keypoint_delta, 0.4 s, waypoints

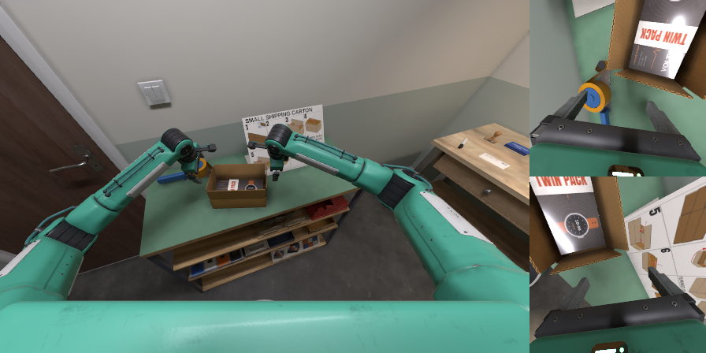R 42 528 531, -1 93 36, 0 -36 93, 110. L -275 538 526, 0 93 37, 3 37 -93, 110. Base. Head 0 48. Camera 690, 0 75 67, 100 0 0

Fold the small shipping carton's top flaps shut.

R498510499501502498500496505 L500499500 B500500500
